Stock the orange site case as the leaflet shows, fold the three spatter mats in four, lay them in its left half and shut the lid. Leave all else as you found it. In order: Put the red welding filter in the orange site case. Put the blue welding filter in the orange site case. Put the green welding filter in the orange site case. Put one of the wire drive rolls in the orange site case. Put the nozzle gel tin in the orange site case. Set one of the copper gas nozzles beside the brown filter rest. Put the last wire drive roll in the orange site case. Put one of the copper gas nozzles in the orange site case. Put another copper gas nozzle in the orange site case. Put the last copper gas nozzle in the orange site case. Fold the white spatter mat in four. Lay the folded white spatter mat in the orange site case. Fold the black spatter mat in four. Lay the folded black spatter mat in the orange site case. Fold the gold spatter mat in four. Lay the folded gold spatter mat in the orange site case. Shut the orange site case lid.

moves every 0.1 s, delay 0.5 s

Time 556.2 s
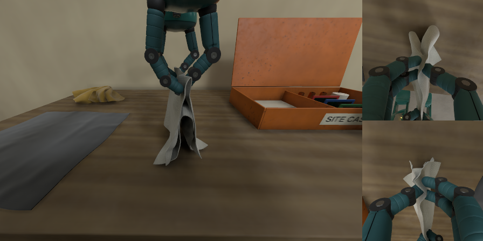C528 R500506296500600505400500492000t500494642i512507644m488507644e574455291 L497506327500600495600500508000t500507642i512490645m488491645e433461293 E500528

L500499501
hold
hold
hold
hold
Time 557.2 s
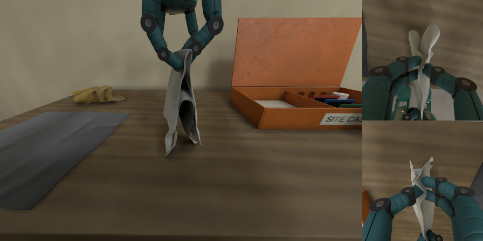C528 R500499297500600505400500492000t500494642i512507644m488507644e574449290 L497499328501600495600500507000t500507642i512490645m488491645e434455293 E500528

hold
hold
hold
hold
hold
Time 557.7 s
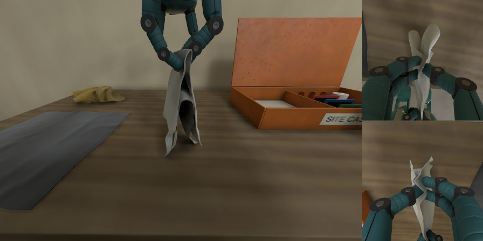C528 R500499297500600505400500492000t500494642i512507644m488507644e574449290 L497499328501600495600500507000t500507642i512490645m488491645e434455293 E500528

R500503500501500500500
R500506501502500500500
R501509501503500500500
R501511501503500500500
R501512501503501500500
R501511501503501500500
R500510501503500500500
R500509501503500501500
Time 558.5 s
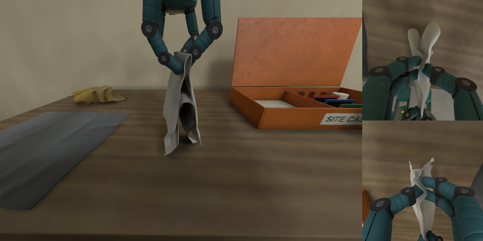C528 R500501297500600507400500492000t500494642i512507644m488507644e574450290 L497500328501600495600500507000t500507642i512490645m488491645e434455293 E500528

R501507501
R501505501501500500500
hold
hold
hold
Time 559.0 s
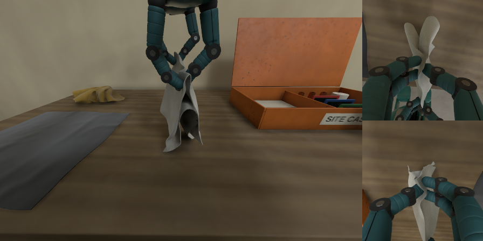C528 R500507298500599513400501492000t500494642i512507644m488507644e575453290 L497500328501600495600500507000t500507642i512491645m488491645e434455293 E500528

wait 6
Rm500486494
Rt500508495i500494497m500495497
Rt500489501i500512501m500512501
Rt500475503i500524502m500524502
Rt500472504i500526502m500526503
Rt500482502i500517501m500517501
Ri500507500m500507500
Rt500499500m500501500
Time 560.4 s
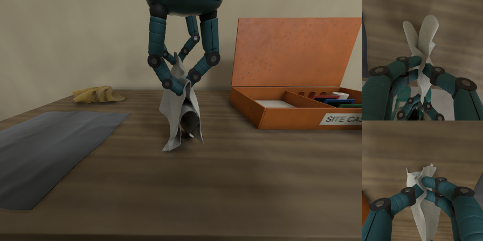C528 R501508298499599514400500493000t500494642i512507644m488507644e575454291 L497500328501600495600500507000t500507642i512491645m488491645e434455293 E500528

hold
hold
hold
hold
hold
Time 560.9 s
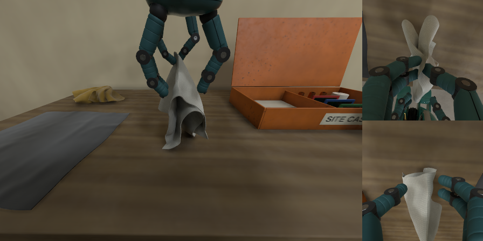C528 R501508298499599514400500493048t500467645i512532646m488532646e575454291 L497500328501600495600500507000t500507642i512491645m488491645e434455293 E500528

hold
hold
hold
hold
hold
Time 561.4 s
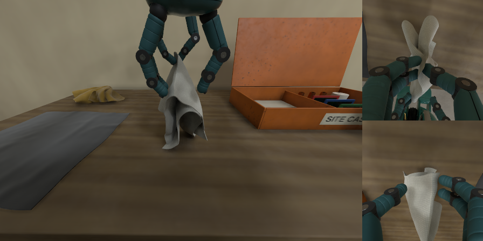C528 R501508298499599514400500493047t500467646i512532646m488532646e575454291 L497500328501600495600500507000t500507642i512491645m488491645e434455293 E500528

R500500500502500500500t500497500i500503500m500503500
R500501501503500500500t500496500i500504500m500505500
R500501501504500500500t500491500i500509500m500510500
R499502501505500501500t500496500i500503500m500504500
R499502501506500501500t500490500i500510500m500510500
R500502501506500500500t500496500i500504500m500503500
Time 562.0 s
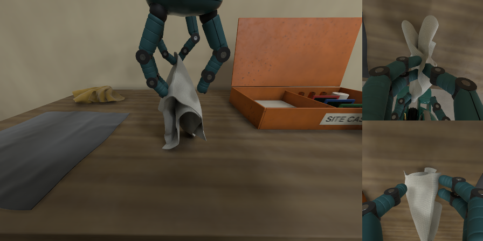C528 R501508298499599514400500493047t500467646i512532646m488532646e575454291 L497500328501600495600500507000t500507642i512491645m488491645e434455293 E500528

R500503502506500500500t500489500i500511500m500511500
R499506503506500501500t500491500i500509500m500509500
R500510505506500501500
R500512506507500500500
R500512506507500500500
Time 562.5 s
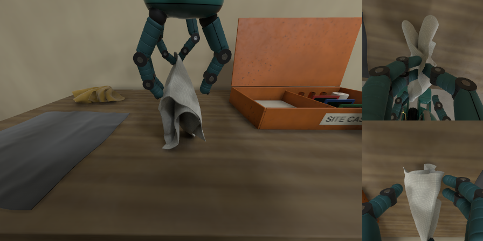C528 R500509299498598521400500493061t500460646i512538646m488539646e575453290 L497500328501600495600500507000t500507642i512491645m488491645e434455293 E500528

R500512506506500501500
R500512506506500501500
R500512506506500501500
R500511505505500500500
R500509504504500500500
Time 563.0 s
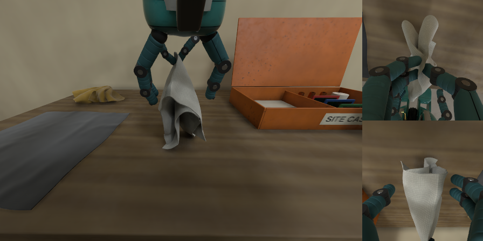C528 R500513301498594534400500493086t500448646i512551647m488551647e575455291 L497500328501600495600500507000t500507642i512491645m488491645e434455293 E500528

R500506503504500500500
R500504502
R501503501501500500500
hold
R500500500
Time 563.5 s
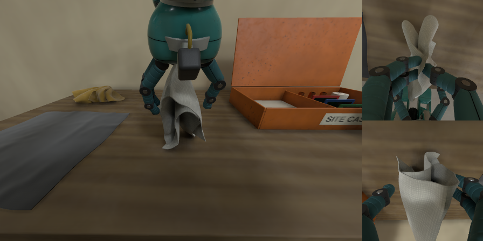C528 R500519305497590544400500493086t500448646i512551647m488551647e575459291 L497500328501600495600500507000t500507642i512491645m488491645e434455293 E500528

hold
hold
hold
R500502501t500502500i500499500m500498500
R500503502t500504500i500497500m500496500
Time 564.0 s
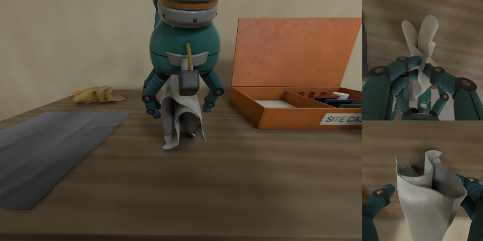C528 R500521306497588547400500493086t500448646i512551647m488551647e575460291 L497500328501600495600500507000t500507642i512491645m488491645e434455293 E500528

R500504502t500507500i500496500
R500504502t500502500i500497500m500498500
Rt500506500i500495500m500495500
Rt500499500i500499500m500499500
Ri500501500
Rt500497500m500502500
Ri500501500
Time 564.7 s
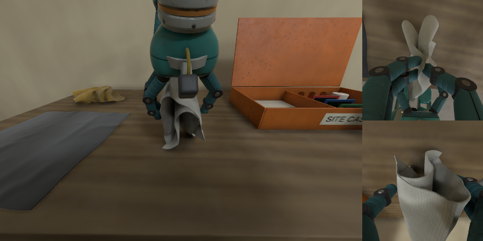C528 R500523307497588547400500493078t500452646i512548646m488548647e574461291 L497500328501600495600500507000t500507642i512491645m488491645e434455293 E500528

hold
hold
hold
Rt500503500i500497500m500497500
Rt500511500i500489500m500489500
